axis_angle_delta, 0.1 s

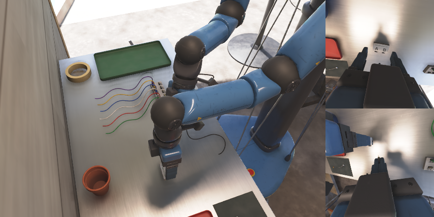R 546 138 97, 28 30 -91, 5 -95 -30, 4. L 620 226 58, 0 0 -100, -15 -99 0, 68. Camera 778 559 729, -26 -59 -76, -91 41 0

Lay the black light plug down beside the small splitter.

right position: 0.3 1.6 -1.2; rotation: -0.90 0.19 0.40 5.0; gripper: 0.0
left position: 0.2 2.8 3.8; rotation: 0.29 -0.76 0.58 0.9; gripper: 7.6
